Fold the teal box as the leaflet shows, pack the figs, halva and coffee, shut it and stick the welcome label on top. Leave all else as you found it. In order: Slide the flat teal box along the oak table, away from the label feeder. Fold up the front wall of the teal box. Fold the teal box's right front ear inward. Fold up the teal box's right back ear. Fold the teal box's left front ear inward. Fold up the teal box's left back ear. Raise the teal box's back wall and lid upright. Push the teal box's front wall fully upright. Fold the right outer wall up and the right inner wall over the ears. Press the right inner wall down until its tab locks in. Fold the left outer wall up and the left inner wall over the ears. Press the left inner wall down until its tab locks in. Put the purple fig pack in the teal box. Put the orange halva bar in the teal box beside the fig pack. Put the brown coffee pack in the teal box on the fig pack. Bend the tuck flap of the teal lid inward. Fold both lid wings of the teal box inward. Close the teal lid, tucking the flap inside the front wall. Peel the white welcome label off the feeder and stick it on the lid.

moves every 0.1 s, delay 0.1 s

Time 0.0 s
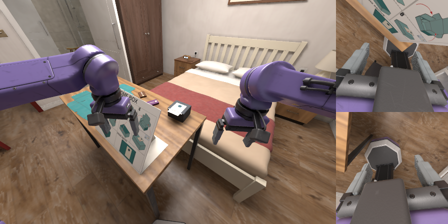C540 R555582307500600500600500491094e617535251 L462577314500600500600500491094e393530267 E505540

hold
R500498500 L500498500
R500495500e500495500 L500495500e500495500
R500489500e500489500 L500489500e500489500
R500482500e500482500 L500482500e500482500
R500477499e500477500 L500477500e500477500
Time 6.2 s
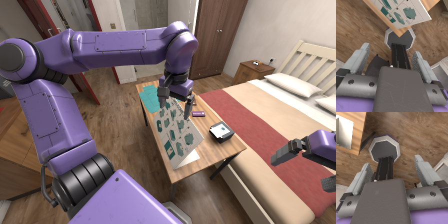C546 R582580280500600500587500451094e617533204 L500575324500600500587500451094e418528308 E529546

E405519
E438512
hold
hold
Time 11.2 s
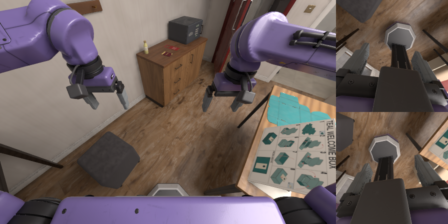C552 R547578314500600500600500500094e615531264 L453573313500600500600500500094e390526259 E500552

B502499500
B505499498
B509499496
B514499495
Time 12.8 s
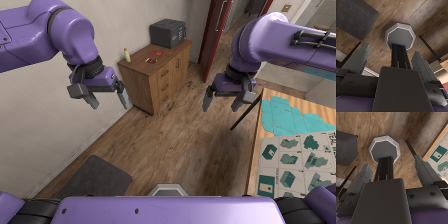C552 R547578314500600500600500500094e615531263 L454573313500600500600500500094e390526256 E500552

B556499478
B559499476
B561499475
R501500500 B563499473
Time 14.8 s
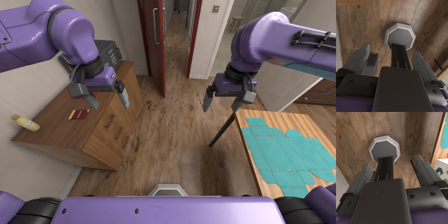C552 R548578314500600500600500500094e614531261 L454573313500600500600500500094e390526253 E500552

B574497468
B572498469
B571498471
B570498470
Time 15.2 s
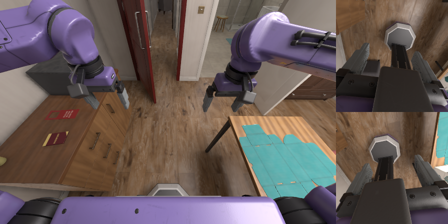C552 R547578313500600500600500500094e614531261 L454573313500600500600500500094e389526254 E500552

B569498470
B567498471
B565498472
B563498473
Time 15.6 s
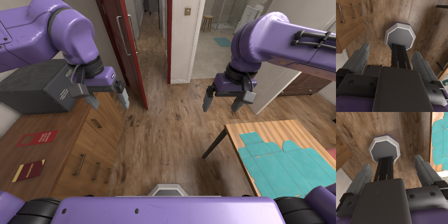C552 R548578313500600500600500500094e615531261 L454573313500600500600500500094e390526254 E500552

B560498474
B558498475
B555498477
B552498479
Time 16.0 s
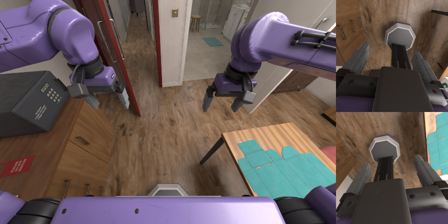C552 R548578314500600500600500500094e615531262 L454573313500600500600500500094e390526255 E500552

B549499481
B547499483
B544499483
R499500500 B541499484
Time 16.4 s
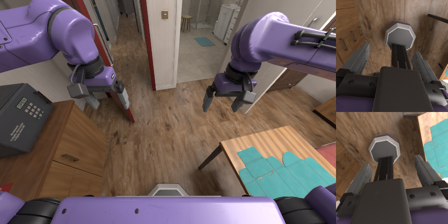C552 R547578314500600500600500500094e615531262 L454573313500600500600500500094e390526255 E500552

B537499486
B534499487
B530499489
R500499498 B526500492
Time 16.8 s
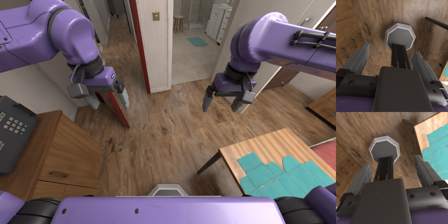C552 R547578314500600500600500500094e614531263 L454573313500600500600500500094e390526256 E500552

B523500494
B520500494
B516500494
B511500495
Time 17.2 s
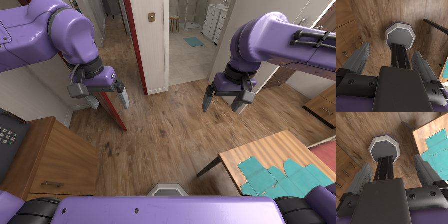C552 R547578314500600500600500500094e615531263 L454573313500600500600500500094e390526258 E500552

B508500495
hold
hold
hold
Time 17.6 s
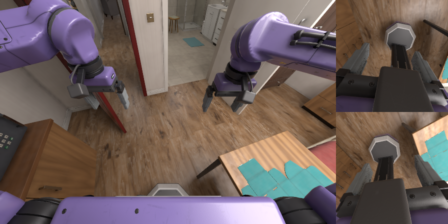C552 R547578314500600500600500500094e615531264 L454573313500600500600500500094e390526259 E500552

hold
hold
hold
hold
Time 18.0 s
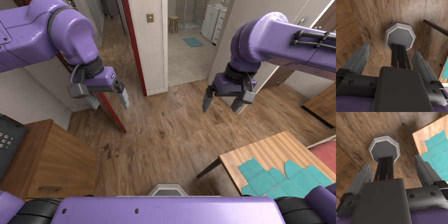C552 R547578314500600500600500500094e615531264 L454573313500600500600500500094e390526259 E500552

hold
hold
B500500498
B500500491
B500500481
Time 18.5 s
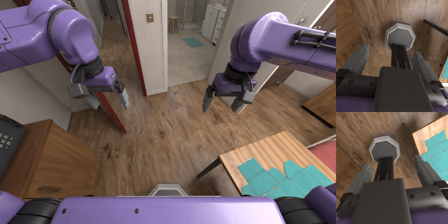C552 R547578314500600500600500500094e615531264 L454573313500600500600500500094e390526259 E500552

B500500471
L502500500 B500500462
R502500499 B500500454
B500500446
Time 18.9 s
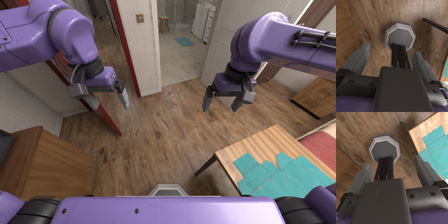C552 R547578314500600500600500500094e615531264 L454573313500600500600500500094e390526259 E500552

B500500439
B500500432
L501499500 B500500427
B500500424
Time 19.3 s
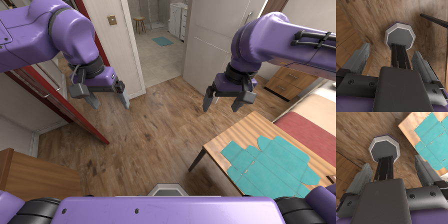C552 R548578313500600500600500500094e615531264 L454573313500600500600500500094e390526259 E500552

B499500421
B499500419
L500500499 B500500418
R501500499 B500500419
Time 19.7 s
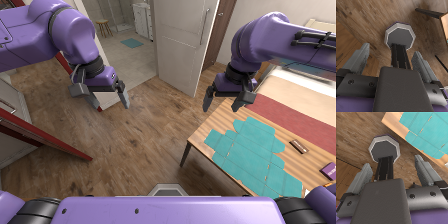C552 R548578313500600500600500500094e615531264 L454573313500600500600500500094e390526259 E500552

B500500421
B500500425
B500500429
B499500435
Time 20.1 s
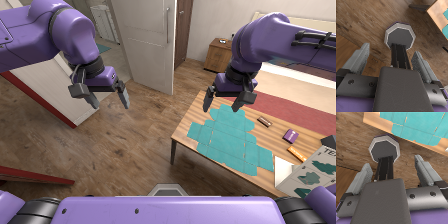C552 R548578313500600500600500500094e615531264 L454573313500600500600500500094e390526259 E500552

R499499500 B499500441
B500500448
B500500456
B500500465
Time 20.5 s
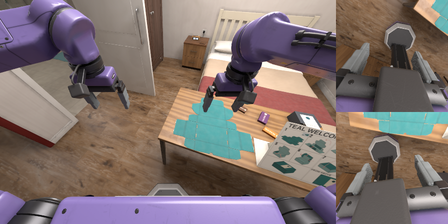C552 R548578314500600500600500500094e615531264 L454573313500600500600500500094e390526259 E500552

R499500500 L499500500 B500500475
B500500484
R498500500 L498500499 B500500492
B504500489
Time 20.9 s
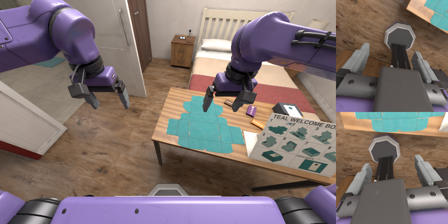C552 R548578314500600500600500500094e615531264 L454573313500600500600500500094e390526259 E500552

B512499476
B520499459
R503502504 L503501505 B526499447
B530498439
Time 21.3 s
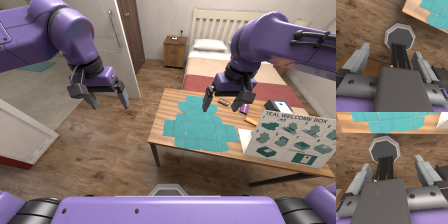C551 R548578314500600500600500500094e616531266 L454573313500600501600500500094e391526260 E500552

B531498436
B529498440
B524499450
B518499463
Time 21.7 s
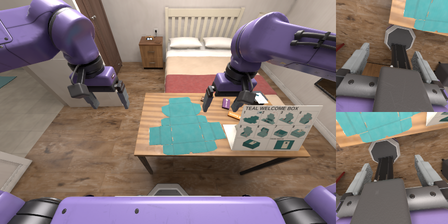C552 R547578313500600500600500500094e615531263 L454573313500600500600500500094e390526258 E500552

B510499479
hold
L498499497
R498498497
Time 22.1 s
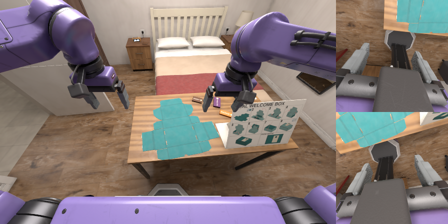C552 R547578313500600500600500500094e614531263 L454573313500600500600500500094e390526258 E500552

hold
hold
R501501502
hold
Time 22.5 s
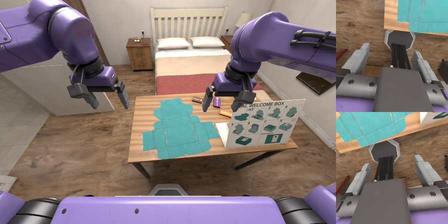C552 R547578314500600500600500500094e615531264 L454573313500600500600500500094e390526259 E500552

hold
hold
L500500500 B500500500
L500502504501500500500
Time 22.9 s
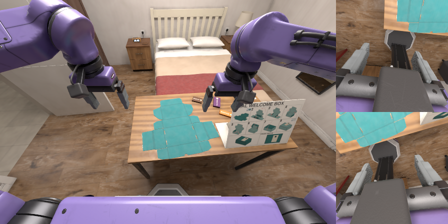C552 R547578314500600500600500500094e615531264 L454573313500600500600500500094e390526259 E500552

L499504510504500500500
L498507518507500501500
L498511526510501501500
L498514534512501501500
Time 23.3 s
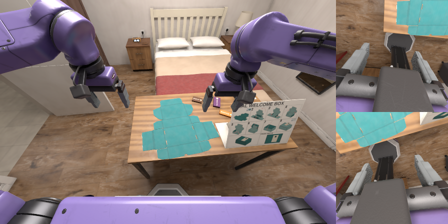C552 R547578314500600500600500500094e615531264 L453574316500600504600500500094e390526259 E500552

L498516541515502501500
L499517548518503501500
L501518554521504500500
L504518558524506499500
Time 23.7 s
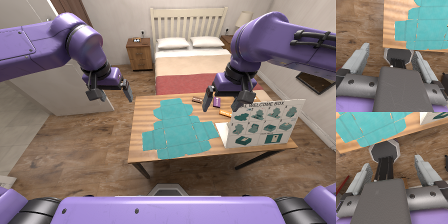C552 R547578314500600500600500500094e615531264 L453579329499598520600502498094e390528263 E500552

L507518560525508498500
L512518559527510497500
L518517557527513495500
L525516553527516494500
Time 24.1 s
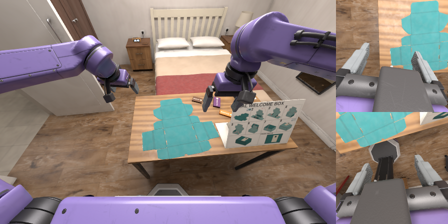C552 R547578314500600500600500500094e615531264 L455586350503588547599502490094e390532269 E500552

L533516546527519492500
L541516536526523490500
L548516524524527488500e496527517
L554514512522530487500e497526516
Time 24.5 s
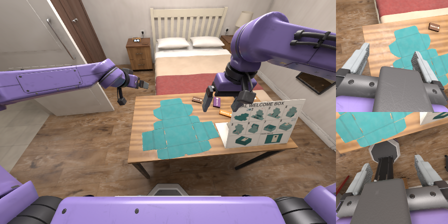C552 R547578314500600500600500500094e615531264 L465592367522569569595500469094e390539276 E500552

L560511499520533485500e499526516
L563508485517536484500e501526516
L564505471513539484500e501526515
L560505459509541486500e503525515
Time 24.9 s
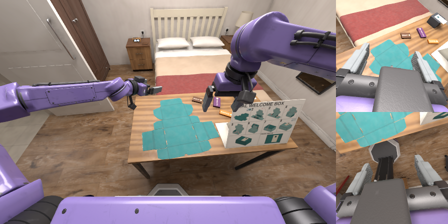C552 R547578314500600500600500500094e615531264 L485596369558544568577497436094e390548282 E500552

L553509450504542490500e506524516
L542517444499543497500e506524515
L528529443495541505500e508523515
L512542446492537514500e509521514
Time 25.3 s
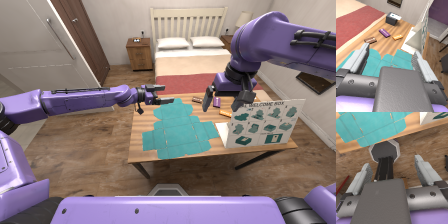C552 R547578314500600500600500500094e615531264 L505599353589531533536495407094e392556287 E500552

L496552455491532522500e508521512
L481558466491525529500e508521511
L469562479492518535500e508521510
L459562492495512538500e508519509
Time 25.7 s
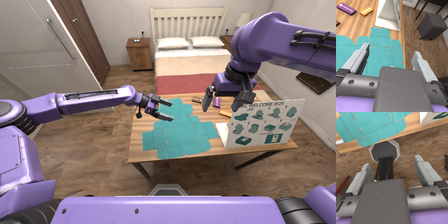C552 R547578314500600500600500500094e615531264 L506615337586551493499489401094e394564292 E500552

L452558503497506539500e508518508
L448552512500501539500e509517508
L447544519503496537500e508516507
L449536523505494535500e507513506
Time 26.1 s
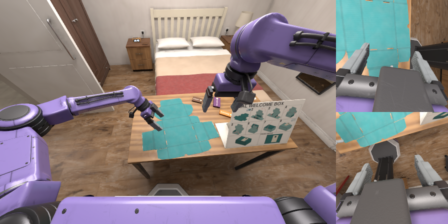C552 R547578314500600500600500500094e615531264 L490636336554583482495482402094e397571295 E500552

Re500501501 L452528525507492531500e507512505
L456521524507491527500e505511503
L462514522508491523500e505511503
L469510519507492519500e505508503
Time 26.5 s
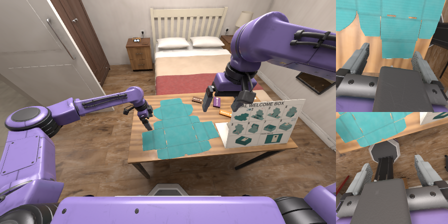C552 R547578314500600500600500500094e615531264 L474647344520598491509489401094e399575296 E500552

L476505515506494514500e502505501
L484503510504496509500e503503502
L491501506e500501500
Le500500500
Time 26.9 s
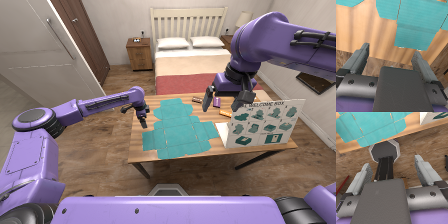C552 R547578314500600500600500500094e615531264 L464649349502600499518499402094e400577297 E500552

L499500501501500501500
hold
hold
R502504500500500500460 L500500500500500500460
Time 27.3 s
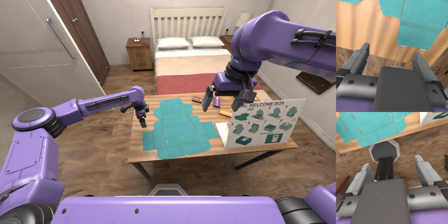C552 R547578314500600500600500500094e615531264 L463649350500600500519500402094e400577297 E500552

R512523501500498499460 L500500500500500500460
R524546502500496497460 L500500500500500500460
R532563503500495496460 L501500500500500500460
R536568504501495496460 L501500500500500500460
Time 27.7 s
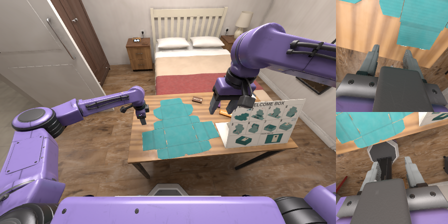C552 R551584314501600500600499502052e618535264 L464649350500600500519500402045e401577297 E500552

R536569503501495496479e523541497 L501500500500500500484
R535568503501495496500e522542495
R534568503500495496500e519541494
R535569503500495496500
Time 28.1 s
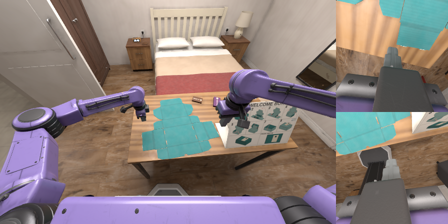C552 R563609315506600501599494508000e626549263 L463650350500600500519500402000e400577297 E500552

R535569503501495496500
R534569503501494496500
R525569501501495496500
R513569501501495496500 L501503500
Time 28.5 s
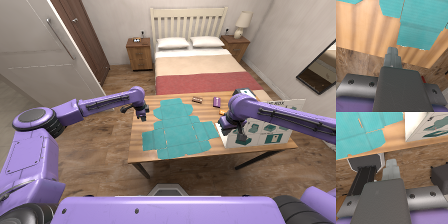C552 R575634316510599501598490514000e630561260 L463650350500600500519500402000e400577297 E500552

R494563508e486507534 L506519501
R480556517e476505548 L513538502e515521507
R482551525e474508547 L518552503e522529509
R492547527e478513537 L518554503e522528508
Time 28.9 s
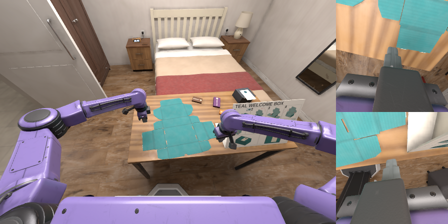C552 R576657319514599502597486519000e626565270 L465655350500600500519500402000e403580299 E500552

R500532520 L513538502e517521505
Le509509503
R500503503
L500500499
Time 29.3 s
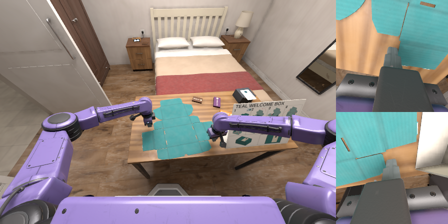C552 R574669325514599502597486519000e620568279 L470670351500600500519500402000e409588300 E500552

hold
hold
hold
hold
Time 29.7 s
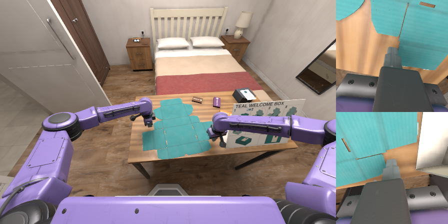C552 R574669326514599503597486519000e621568280 L471670351500600500519500402000e409587300 E500552

R500499501
hold
hold
R500500500
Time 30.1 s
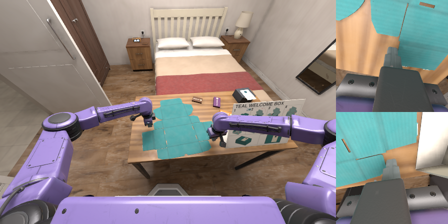C552 R574669326514599503597486518000e621568280 L471670351500600500519500402000e409587300 E500552

hold
hold
R501512498 L501512500
R501524497 L502523500
R500529497 L503528499499500500500
